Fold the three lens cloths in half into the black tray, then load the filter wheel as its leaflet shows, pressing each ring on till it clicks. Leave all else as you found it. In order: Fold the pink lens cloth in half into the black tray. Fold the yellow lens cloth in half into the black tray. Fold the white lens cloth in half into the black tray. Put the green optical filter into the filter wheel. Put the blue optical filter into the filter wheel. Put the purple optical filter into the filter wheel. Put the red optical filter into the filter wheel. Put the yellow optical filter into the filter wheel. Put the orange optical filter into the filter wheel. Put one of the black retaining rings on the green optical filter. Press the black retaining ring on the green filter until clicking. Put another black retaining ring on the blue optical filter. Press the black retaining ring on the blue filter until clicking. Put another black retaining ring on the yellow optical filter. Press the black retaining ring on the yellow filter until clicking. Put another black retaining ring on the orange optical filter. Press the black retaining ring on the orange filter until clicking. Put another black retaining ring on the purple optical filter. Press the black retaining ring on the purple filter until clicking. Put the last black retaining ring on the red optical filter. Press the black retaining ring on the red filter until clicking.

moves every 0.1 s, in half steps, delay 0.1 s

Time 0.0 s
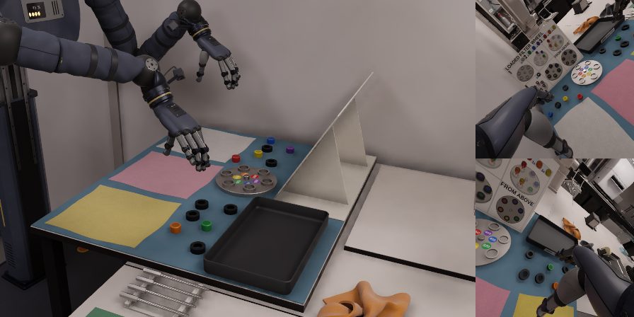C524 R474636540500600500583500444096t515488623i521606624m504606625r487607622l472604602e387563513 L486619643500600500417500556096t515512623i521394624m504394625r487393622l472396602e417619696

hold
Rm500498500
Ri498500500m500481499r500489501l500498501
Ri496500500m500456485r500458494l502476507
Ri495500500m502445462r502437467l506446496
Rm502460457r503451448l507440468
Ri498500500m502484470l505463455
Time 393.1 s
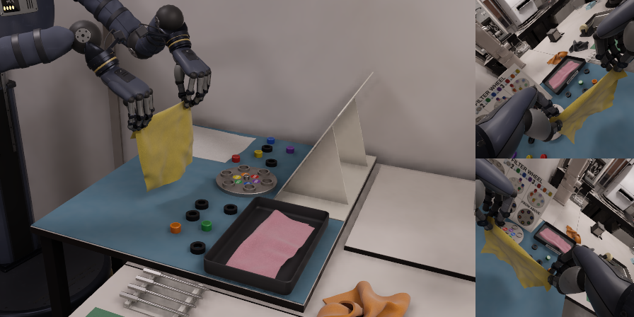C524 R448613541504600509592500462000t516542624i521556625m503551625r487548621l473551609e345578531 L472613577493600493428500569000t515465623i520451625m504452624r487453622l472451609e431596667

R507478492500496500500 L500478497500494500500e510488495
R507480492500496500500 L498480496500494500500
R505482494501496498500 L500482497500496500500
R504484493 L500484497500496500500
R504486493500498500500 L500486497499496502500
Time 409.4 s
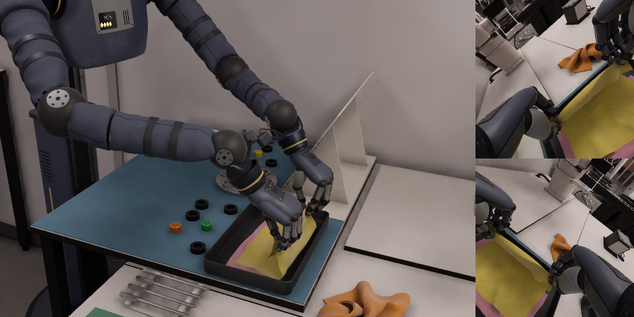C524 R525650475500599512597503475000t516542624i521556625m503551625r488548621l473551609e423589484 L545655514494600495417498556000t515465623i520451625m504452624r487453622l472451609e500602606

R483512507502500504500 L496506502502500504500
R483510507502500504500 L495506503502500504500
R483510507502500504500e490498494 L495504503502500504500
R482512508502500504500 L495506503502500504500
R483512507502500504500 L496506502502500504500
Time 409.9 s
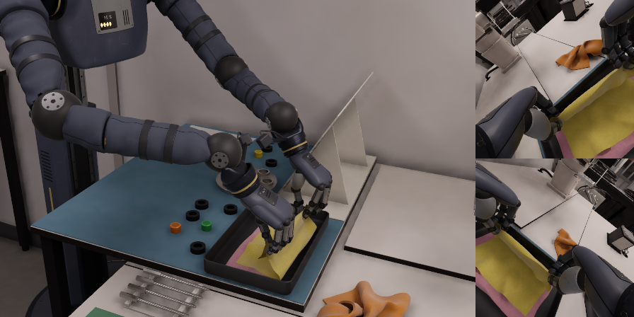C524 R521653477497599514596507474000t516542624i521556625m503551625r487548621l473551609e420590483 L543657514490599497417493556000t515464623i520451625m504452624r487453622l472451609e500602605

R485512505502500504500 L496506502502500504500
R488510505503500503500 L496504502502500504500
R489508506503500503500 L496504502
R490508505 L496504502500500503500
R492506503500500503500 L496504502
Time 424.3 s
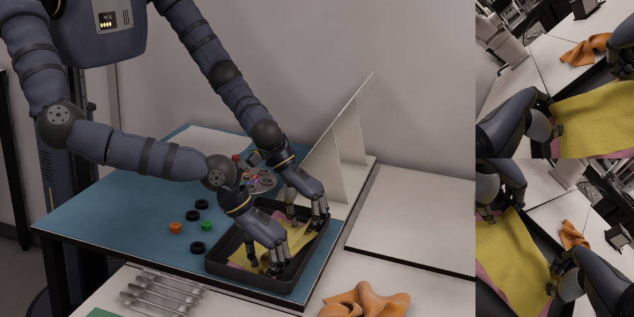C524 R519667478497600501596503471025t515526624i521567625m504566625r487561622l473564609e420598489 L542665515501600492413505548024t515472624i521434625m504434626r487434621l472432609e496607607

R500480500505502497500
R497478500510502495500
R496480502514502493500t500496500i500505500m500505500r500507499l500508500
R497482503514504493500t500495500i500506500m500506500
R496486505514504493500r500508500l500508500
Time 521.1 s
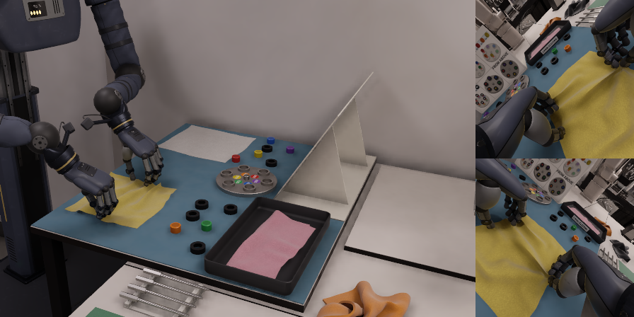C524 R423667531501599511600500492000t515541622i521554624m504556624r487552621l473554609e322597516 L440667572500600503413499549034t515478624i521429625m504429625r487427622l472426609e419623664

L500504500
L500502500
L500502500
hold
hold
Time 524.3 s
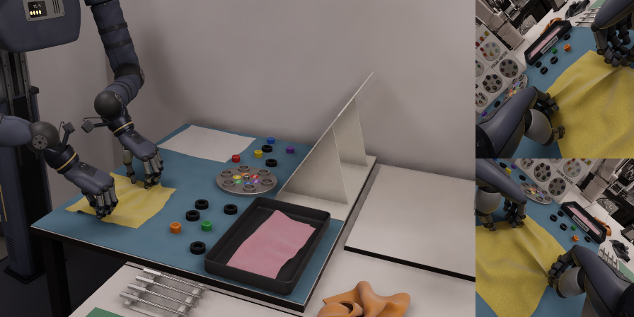C524 R423666531501599511600500492000t515541622i521554624m504556624r487552621l473554609e322597516 L440668571500600501413500549029t515475624i521431626m504431625r487433622l472430609e418624664

L497510503i500506499m500505500
Lt500496500i500502499
Lt500499500i500505499m501500500r500504500l500505500
L496508505t500495499i500507499m500500499r500504500
Lt501491497i500510498m500502499
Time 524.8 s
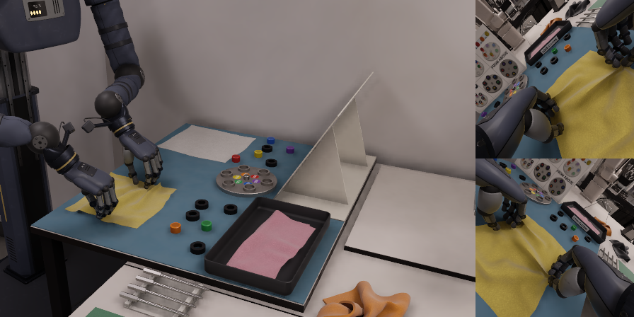C524 R423666531501599511600500492000t515541622i521554624m504556624r487552621l473554609e322597516 L440668571500600500413500549021t515471624i521432626m504436625r487439622l472437609e418624664

hold
Lr500501500l500501500
Li500506499
L496508502m500501500
Lt500499500r500501500l500501500
Li500505499
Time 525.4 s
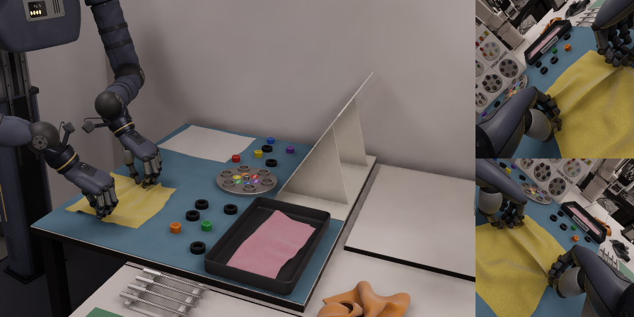C524 R423666531501599511600500492000t515541622i521554624m504556624r487552621l473554609e322597516 L440668571500600501413500548007t516461621i521439625m504439624r487442622l472440609e418624664

Lt500499500m500501500r500501500
L495510503l501501500
Lr500501500
Lt499500501
Lt499501501i500504499l500501500
Lt499502501r500501500
Lt500503501i500503500m500500501l500501500
Lt500504501
L495510503502500504500t500504501i500501500m500499501r500499500l500499500
L495510503503500505500t500507501i500496500m500494500r500493500l499493500
L493510505505502507500t500512501i500491500m500490500r500488500l500490500
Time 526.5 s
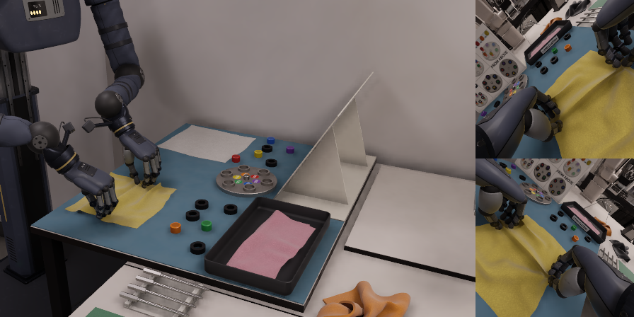C524 R423666531501599511600500492000t515541622i521554624m504556624r487552621l473554609e322597516 L440668571499600501412499548014t515467624i521438625m504438625r487442622l472440609e418624664

L493510505505502507500t500512501i500490500m500489500r500485500l500486500
L493510505505500507500i500490500m500491500r500490500
L493510505i501491501m500492501l500493500
L493510505i501492501
L493510505
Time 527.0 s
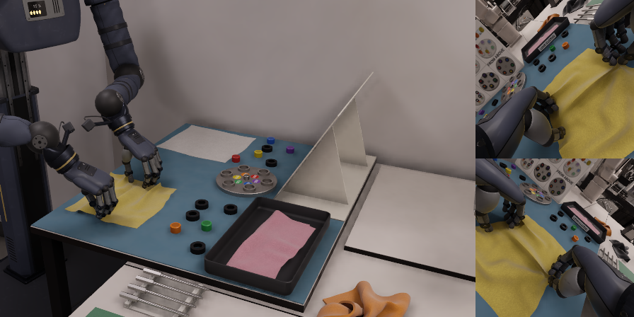C524 R423666531501599511600500492000t515541622i521554624m504556624r487552621l473554609e322597516 L438668572496600502413495549036t515479625i521429624m504427624r487427622l472425610e418624664

L493510505502500501500i501494502m500496502
L495508503500500500500
L497506503500500497500m499498501
L499506502498500496500m499499501
L499506502498500496500i501497500m499500501
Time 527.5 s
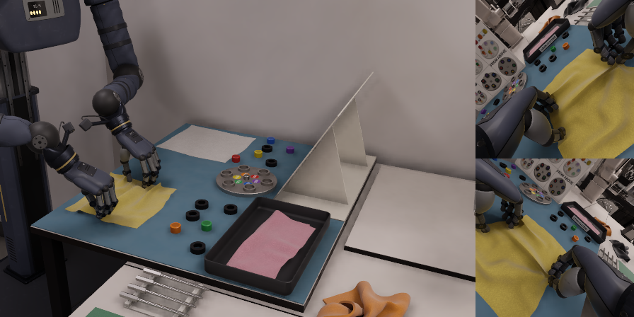C524 R423666531501599511600500492000t515541622i521554624m504556624r487552621l473554609e322597516 L437668573499600501413499548039t515479625i521426626m504425626r487427622l472425610e417624665

L499504502m500501501
Lm500501500
L500504503500500500500i500502500
Li499504500m500502500
hold
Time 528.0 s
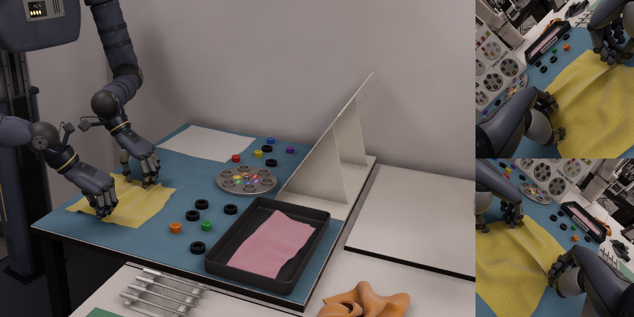C524 R423666531501599511600500492000t515541622i521554624m504556624r487552621l473554609e322597516 L437668573501600500413501549039t515479625i521425626m504425626r487427622l472425610e417624666

Li499503499m500502500
Lm500503500
hold
Lt500495500i500504500m500507499r500506500l500504500
hold
L499504502501500498500t500495500m500506500r500506500l500504500
Lt500499500i501500500m501500500r500504500l500506500
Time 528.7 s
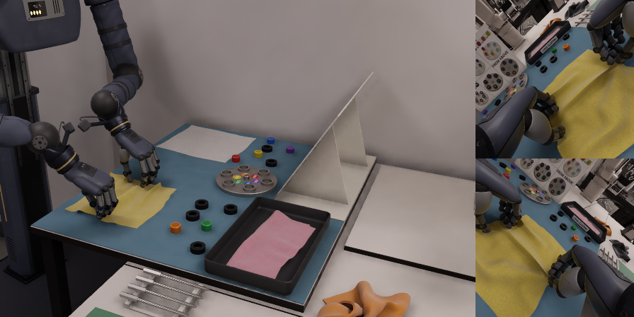C524 R423666531501599511600500492000t515541622i521554624m504556624r487552621l473554609e322597516 L437668573501600500413501549029t515476625i521432625m504432625r487433622l472429610e417624666

L503506500t500494499i500502500m500501500r500504500l500506500
Lt500489498i500505499m500502499
L503504500498500499500t501487497m500503499
L504504501i500504499m500503499r500501500l500502500
Lt501493498i500503499r500502500l500502500
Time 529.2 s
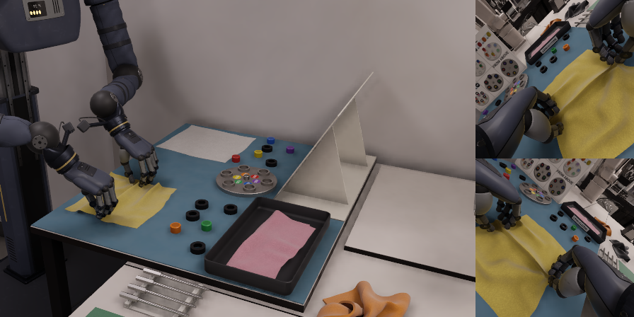C524 R423667531501599511600500492000t515541622i521554624m504556624r487552621l473554609e322597516 L437669573502600500413502549015t516465622i521436624m504435624r487437622l472435610e417624666

Lm500502500
Lt500498500i500502500l500501500
hold
Lm500502500r500501500l500502500
Lt499501500m500501500r500502500
Lt499504501i500500501
L499502502500500497500t499505502i500499501l501501500
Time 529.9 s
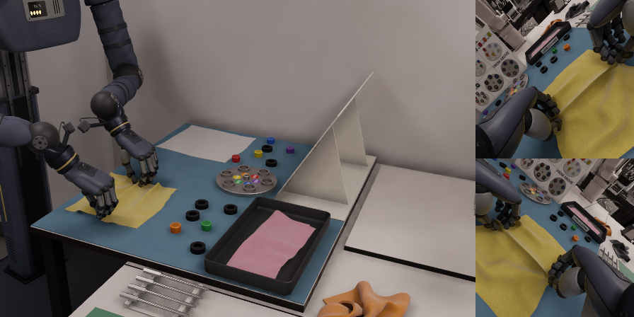C524 R423667531501599511600500492000t515541622i521554624m504556624r487552621l473554609e322597516 L438669573502600500413502549011t516463622i521438624m504437624r487440622l472438610e417624666

L499504502498500496500t500505502
L499506502497500495500t500503501r500501500l500501500
L499506502m500500501l500501500
L499506502500500497500
L500504500500500497500
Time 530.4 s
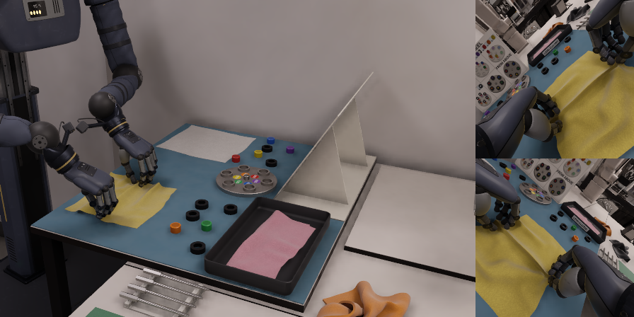C524 R423666531501599511600500492000t515541622i521554624m504556624r487552621l473554609e322597516 L437668573505600498413506549013t515466623i521438625m504437625r487442622l472440610e416624667

Lt500503501
hold
L499506502
Lr500501500l500501500
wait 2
Lt501499500i500501500m500501500
Lt501495499i500504499m500503499
L502504501498500499500t501493498i500505499
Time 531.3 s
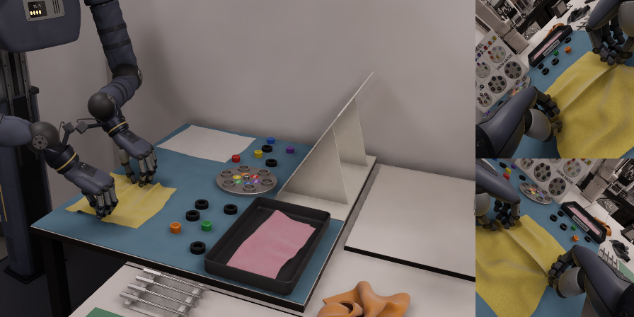C524 R423666531501599511600500492000t515541622i521554624m504556624r487552621l473554609e322597516 L437668573506600498413507549010t515465623i521440625m504439625r487443622l472441610e416625667

Lt501493498m500503499
Lr500501500l500501500
L501504498500498497500i500502500
L501504498498498496500t500497500
L501504498m500501500r500501500
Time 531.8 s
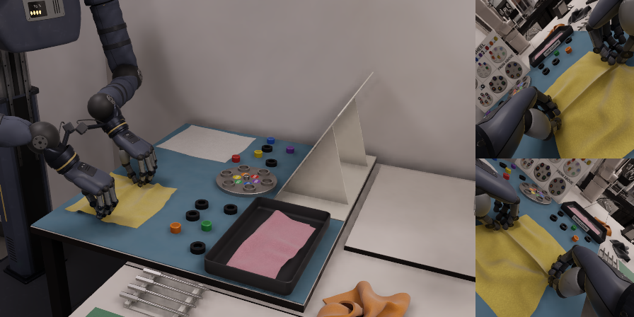C524 R423666531501599511600500492000t515541622i521554624m504556624r487552621l473554609e322597516 L438669572508600497413509548003t515460622i521443624m504441624r487443622l472442609e416625667

Lt501496499i500502499l500501500
L503506500i500503499m500502500r500502500l500502500
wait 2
Lt501497500i500502500
Lt501496499
Lt501495499i500503499m500501500
Lt501494499i500504499m500502500r500501500l500501500
hold
Lt501494498
Lt501493498i499505498m500502499r500502500l500501500
L503506500
Ll500501500
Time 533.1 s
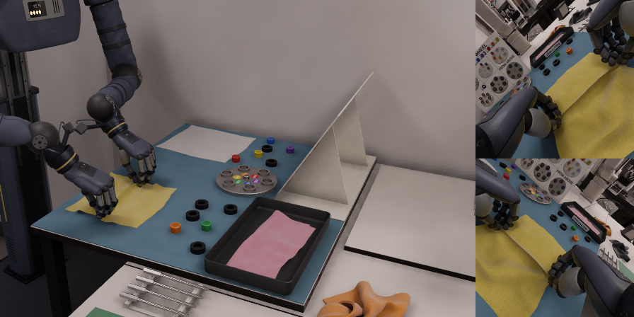C524 R423666531501599511600500492000t515541622i521554624m504556624r487552621l473554609e322597516 L438668572508600496413509548000t515458623i521443625m504444624r487448622l472445609e416625667

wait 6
L502504501
hold
L502504501500500500500
hold
L500502503
hold
hold
hold
L502500501
hold
L502498501
L500498500
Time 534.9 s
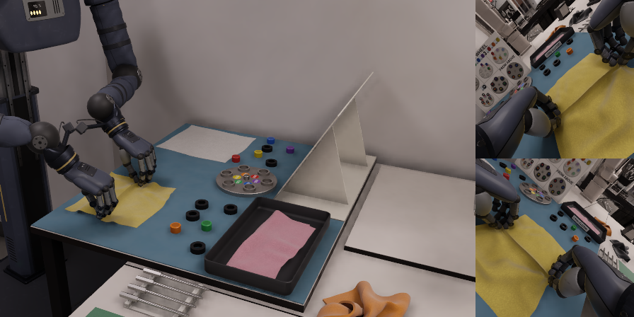C524 R423667531501599511600500492000t515541622i521554624m504556624r487552621l473554609e322597516 L438668572509600496413510548000t515457622i521443625m504444625r487448622l472446609e416625668

L500498500
L500496500
L500496500
L500496500
L500494500
